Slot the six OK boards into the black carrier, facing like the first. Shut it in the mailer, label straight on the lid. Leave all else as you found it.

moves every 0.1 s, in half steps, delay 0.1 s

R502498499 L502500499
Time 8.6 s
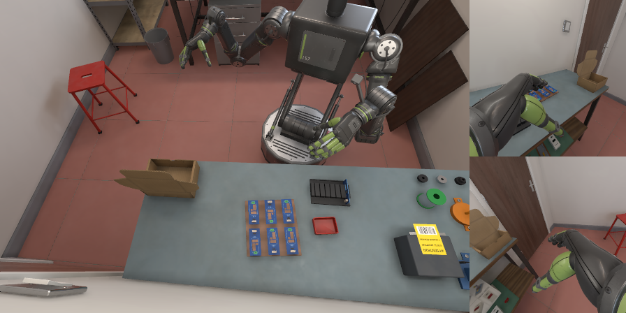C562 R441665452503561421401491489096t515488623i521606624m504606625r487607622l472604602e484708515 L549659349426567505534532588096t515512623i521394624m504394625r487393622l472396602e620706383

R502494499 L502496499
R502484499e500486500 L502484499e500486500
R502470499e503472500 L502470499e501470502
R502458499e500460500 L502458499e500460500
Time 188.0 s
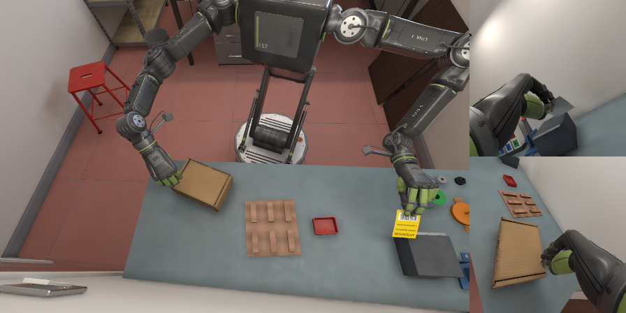C562 R436670322510599495559490420000t515539625i521552626m504552626r487551621l473553609e417632417 L606667291493550414504586550000t515461624i524450625m506450625r490459558l479459552e650619391

R500498503t501510497i499494498m500498499 L400492521500506500500
Rt501508497i499495498 L398492522500506500500e481532469
Rt501503499i500497499m500499500 L400490521498508501500t500491497m500506497r500499499l500500499e477534467
Rt501503499 L400490521498508501500
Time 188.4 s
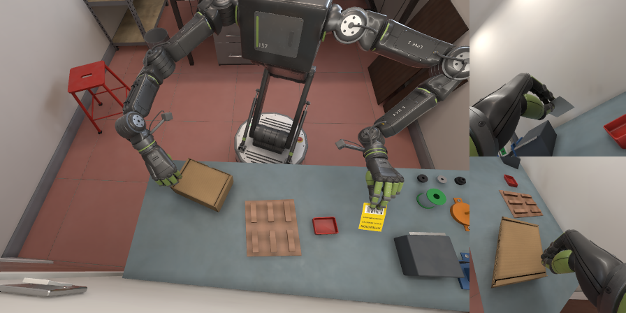C562 R436670323510599495559490420000t514542624i521551626m504551625r487551621l473553609e417632417 L584666295489551414506586550000t515461624i524450625m506450625r490459557l478458552e647626386

L401494523500506500500
L402492520500506500500
L400492521500506500500
L400492521500508500500e448546461
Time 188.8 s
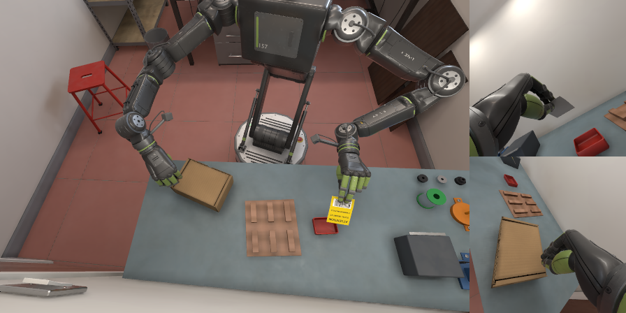C562 R436670323510599495559490420000t515541624i521551626m504551625r487551621l473553609e417632417 L562665300484550415509586549000t515461624i524450625m506450625r490458556l478458551e639636378

L400492521498508501500e441542458
L400492521498506501500e434544458
L400496521500506500500e429544462
L402498520500506500500e425540467
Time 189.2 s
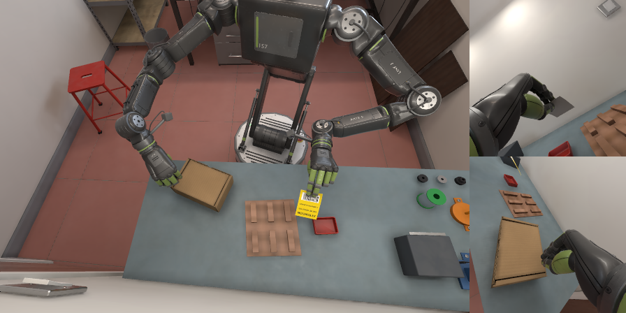C562 R436670323510599495559490420000t515541624i521551626m504551625r487551621l473553609e417632417 L539663304480550416511587548000t515461624i524450625m506450625r490458556l478458551e626646369

L403498522500506500500e422538472
L401498523500506500500e418536474
L400500521500508500500e415532476
L402498520500508500500e414526482
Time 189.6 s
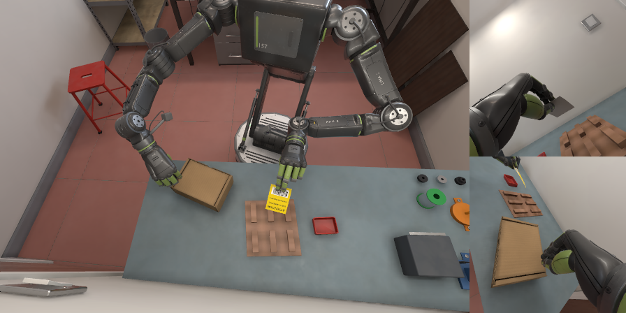C562 R436670323510599495559490420000t515541624i521551626m504551625r487551621l473553609e417632417 L517663309476550417513587548000t515461624i524450625m506450625r490458556l478458551e609654363

L402498520500506500500e412522486
L402498520500506500500e410518490
L403500522500506500500e411514494
L403500522500508500500e411510499
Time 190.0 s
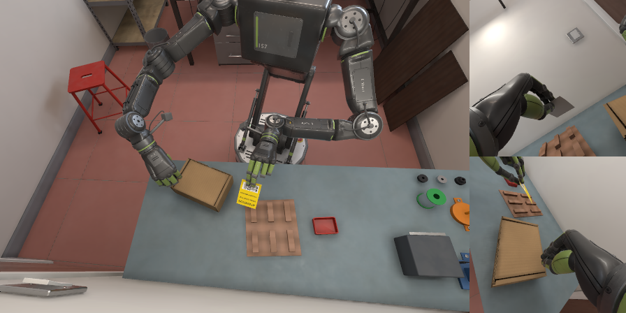C562 R436670323510599495559490420000t515541624i521551626m504551625r487551621l473553609e417632417 L494664314472550418516587547000t515461624i524450625m506450625r490458556l478458551e589660360

L400498521501508502500e409506503
L402498520501506502500e410502507
L404498520500506500500e412500513
L404500520500508500500e414496516
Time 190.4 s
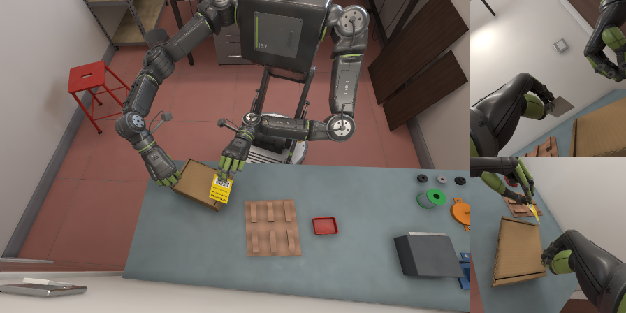C562 R436670323510599495559490420000t515541624i521551626m504551625r487551621l473553609e417632417 L472664318468550420518587547000t515461624i524450625m506450625r490458556l478458551e569661361

L413500519e422492518
L450498513500504500500
L485498506
hold
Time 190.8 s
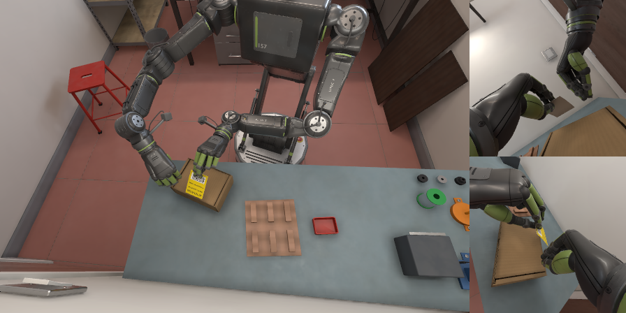C562 R436670323510599495559490420000t515541624i521551626m504551625r487551621l473553609e417632418 L454664322465550421520587546000t515461624i524450625m506450625r490458556l478458551e553660364

hold
hold
hold
L506498501
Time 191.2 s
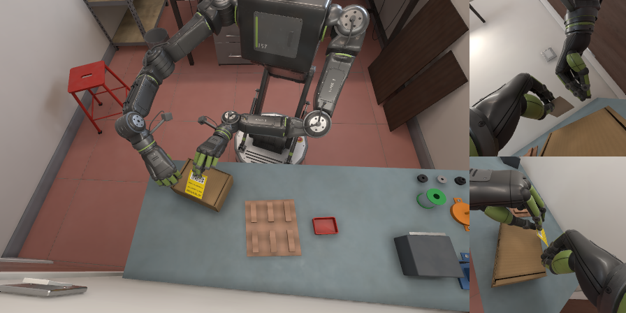C562 R436670323510599495559490420000t515541624i521551626m504551625r487551621l473553609e417632417 L454664322465550421521587546000t515461624i524450625m506450625r490458556l478458551e553660364

R502496503
hold
hold
hold
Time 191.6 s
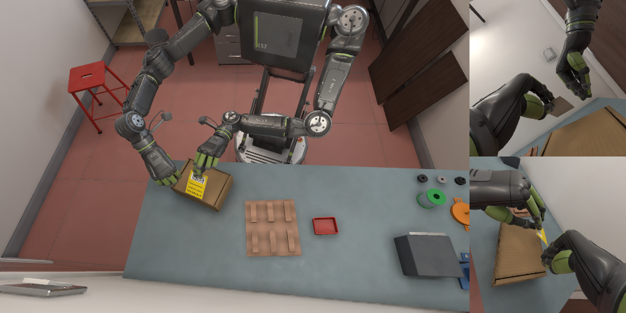C562 R436670323510599495559490420000t515541624i521551626m504551625r487551621l473553609e417632418 L454664322465550421521587546000t515461624i524450625m506450625r490458556l478458551e554660364

L491504504
L477510506498502501500
L483510504
L497506502
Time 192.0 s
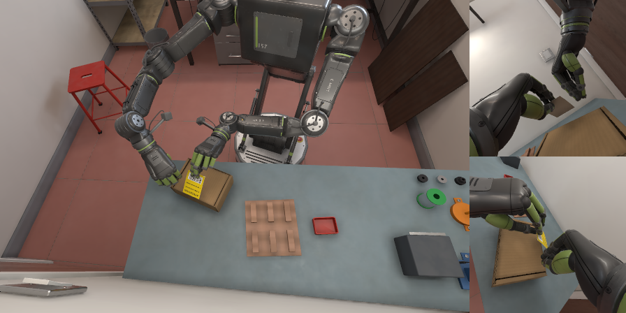C562 R436670323510599495559490420000t515541624i521551626m504551625r487551621l473553609e417632418 L451666323464549421521587545000t515461624i524450625m506450625r490458556l478458551e551660365

hold
hold
hold
hold
hold
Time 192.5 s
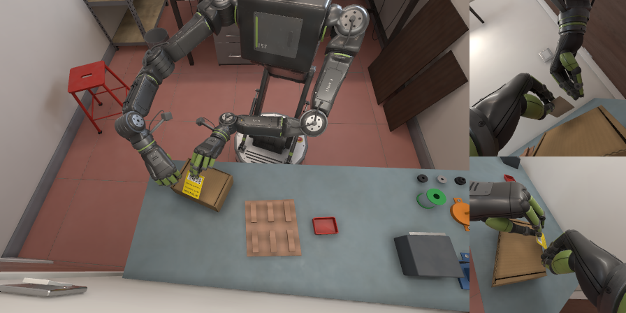C562 R436670323510599495559490420000t515541624i521551626m504551625r487551621l473553609e417632418 L451667323464549421521587545000t515461624i524450625m506450625r490458556l478458551e551661366

L504506502502500499500
L506516505502502499500
L509520509
L511520512
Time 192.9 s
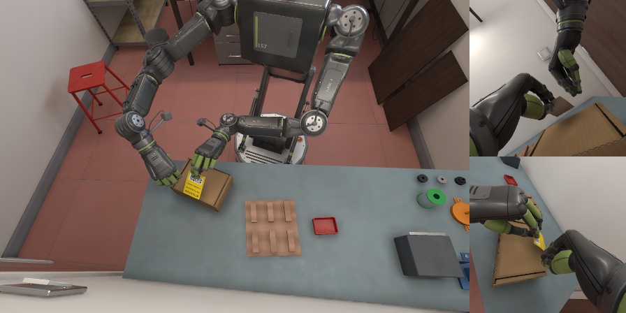C562 R436670323510599495559490420000t515541624i521551626m504551625r487551621l473553609e417632418 L451669323464550422522586545000t515461624i524450625m506450625r490458556l478458551e551661366

L510518515
L510518518m499507496r500499500
R506500501 L508518519
R512502499 L507518517
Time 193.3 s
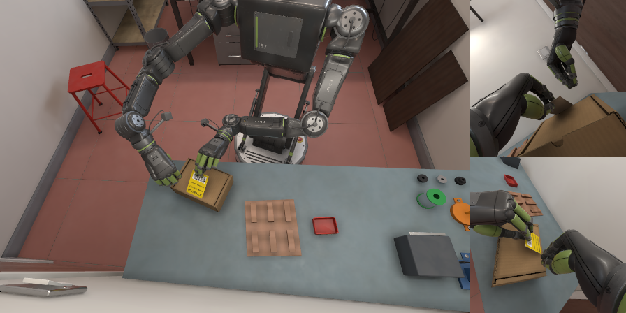C562 R436670323510599495559490420000t515541624i521551626m504551625r487551621l473553609e417632418 L453674327464550422522586545000t515461624i524450625m506450625r490457556l478458551e553664368

R525506494 L509518516e502504503
R538510491498498501500 L509518513
R543514492 L507516510
R541516493 L506514508
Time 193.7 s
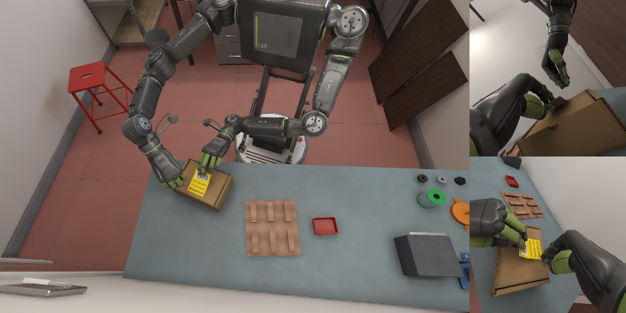C562 R442672321510599495560490420000t515541624i521551626m504551625r487551621l473553609e418633416 L454679330463550422522587545000t515461624i524450625m506451625r490457556l478458551e554666369

R537516494 L503506505
R535518495
R530518498
R526518499e507506495
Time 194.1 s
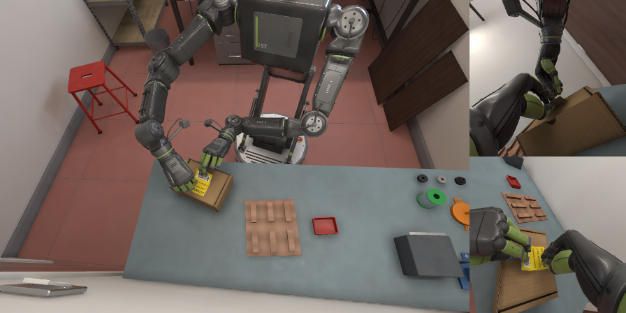C562 R449677320510599495559490420000t515541624i521551626m504551625r487551621l473553609e421636415 L455680330464550422522586545000t515461624i524450625m506451625r490457556l478458551e554667370

R517516500e505504497
R508514501e505506497
R503514500
R503514500
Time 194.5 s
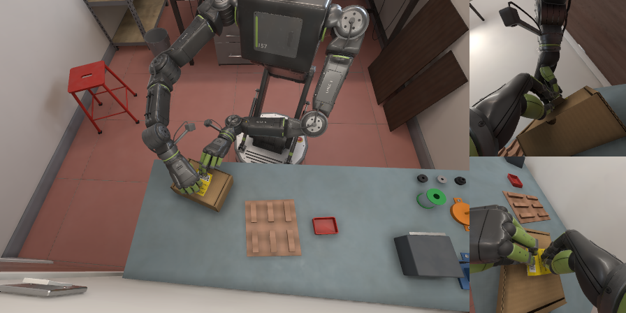C562 R452681319510599494559489420000t515542624i521551626m504551625r487551621l473553609e421637414 L455680330464550422522586545000t515461624i524450625m506451625r490457556l478458551e554667370

R504510502t501503499
R502510503t501507498i499495498m500499499 Li499503499
Rt502510496i499492497m500498498
Rm500498499
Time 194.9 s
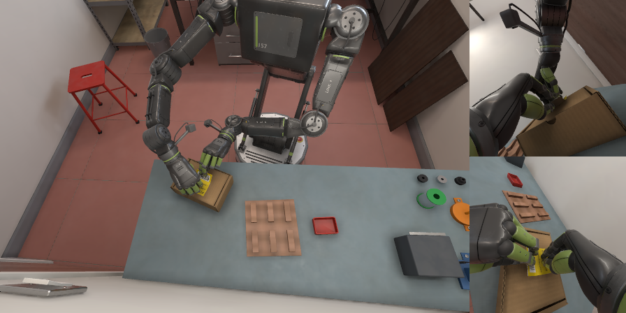C562 R452681319510599494559489420000t514543624i521552626m504551625r487551621l473553609e422638414 L455680330464550422522586545000t515462624i523450625m506451625r490457556l478458551e554667370

hold
Rt502509497
hold
hold
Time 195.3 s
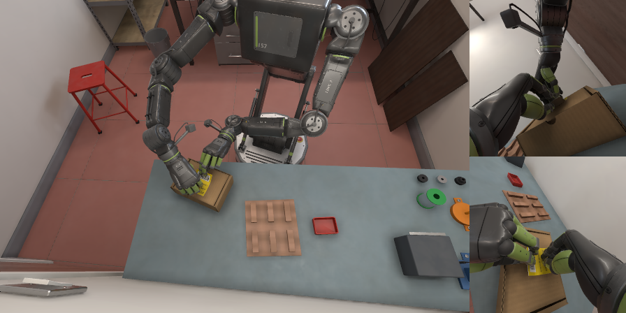C562 R452681319510599494559489420000t514544623i521551626m504551625r487551621l473553609e422638414 L455680330464550422522586545000t515462624i523450625m506451625r490457556l478458551e554667370

Rt503516494i498489496m500496498 Lt500495498i500502499m500503498
Rt504524489i498484493m501494497 Lt499500500i500501500m500501500
Rt504523488 Lt500502500i500498500m500498500
Rt504523488m501494497 Lt500504500i500495500m500496500
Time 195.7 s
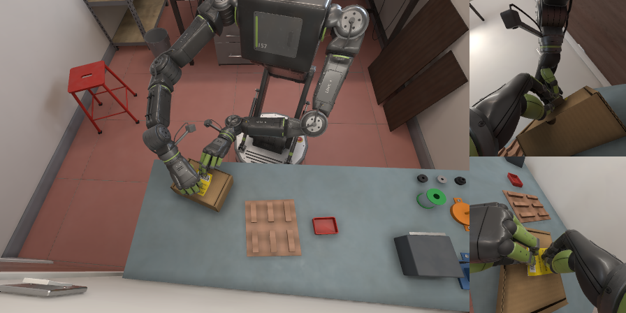C562 R452681319510599494559489420000t514546623i520552626m504550624r487551621l473553609e422638414 L455680330463550422522586545000t515463624i524450625m507450625r490457556l478458551e554667370

Lt500509500i501485501m500487500r500501502l500501501
Lt500510500i500489500r500500504l501503503
Lt500509500i500493500r500501504l501502505
Lt500506500r500503504
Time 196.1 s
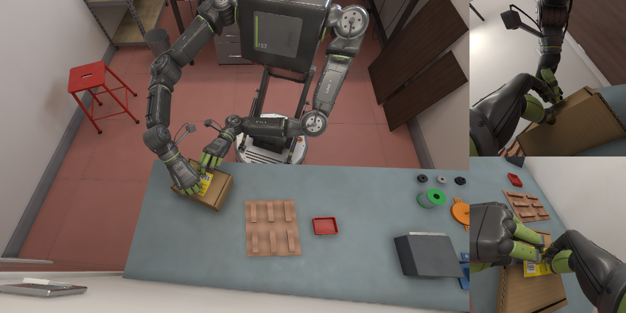C562 R452682319510599494559489420000t514546623i520552626m505550624r487551621l473553609e422638414 L455680330464550422521587545018t515471624i524438625m507438625r490458559l478461553e554667370

Lt500506500r500502504l500500502
Lr500501505l500500502
Lt500506501
L502498503l500500502
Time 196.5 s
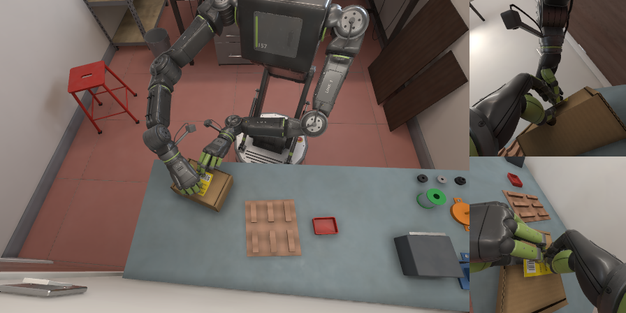C562 R452682319510599494559489420000t514546623i520552626m505550624r487551621l473553609e422638414 L455680330464550421521587545020t515472623i524437625m507437625r490460565l478461557e554667370

L501496502
L502496499l501500502
L502494499t500504501
L502494499
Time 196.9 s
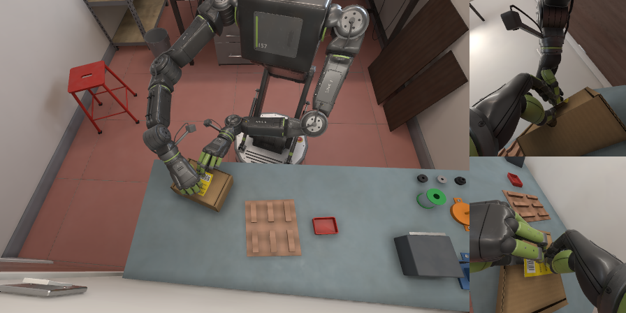C562 R452682319510599494559489420000t514546623i520552626m505550624r487551621l473553609e422638414 L454679330463550422522587545022t515475624i524437625m507437625r490460566l479461559e554667370

L503494500t500502501
L503494505t500500501
L507496510
L509496516t500497500
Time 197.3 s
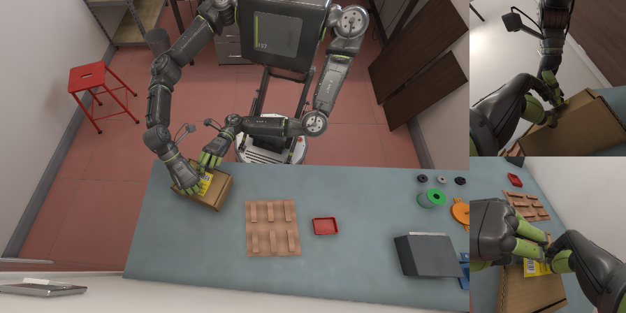C562 R452682319510599494559489420000t514546623i520552626m505550624r487551621l473553609e422638414 L455678330464550422522586545025t515477625i524437625m507437625r490460566l479461559e554667369

L512496524
L515496531t500497499
L514496534t500496499
L515498529t500495499
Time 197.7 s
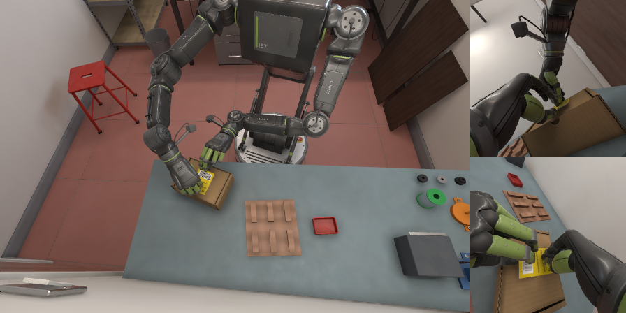C562 R452682319510599494559489420000t514546623i520552626m505550624r487551621l473553609e422638414 L457678335463550422522587545022t515474625i524437625m507437625r490460566l479461559e556668370

L511498519
L506498508
hold
hold
